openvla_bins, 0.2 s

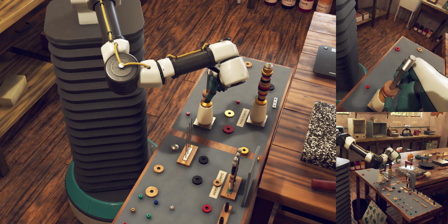R 133 -61 1398, -33 65 69, 21 -66 72, 26, tips 16 19 107, 16 75 108, 7 44 73, -10 42 63, -21 40 57. Base. Camera 1895, 1 -74 -67

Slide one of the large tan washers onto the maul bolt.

146 124 128 127 131 128 76 128 128 128 128 128 128 128 128 128 128 128 128 128 128 129 128 128 128
